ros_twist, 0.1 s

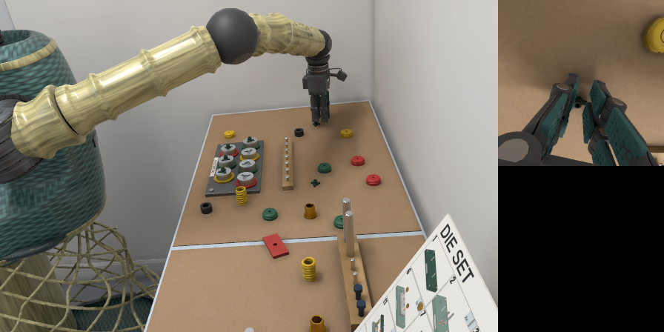R 866 173 38, -1 0 -100, -50 -87 0, 17. Base. Camera 447 -1187 676, 10 87 -49, 97 -19 -13

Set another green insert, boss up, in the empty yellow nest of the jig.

twist: {linear: {x: -0.005, y: 0.003, z: -0.048}, angular: {x: 0.00, y: 0.00, z: 0.00}}
gripper: {position: 0.017}
cmd_vel: {linear: {x: 0.000, y: 0.000}, angular: {z: 0.00}}
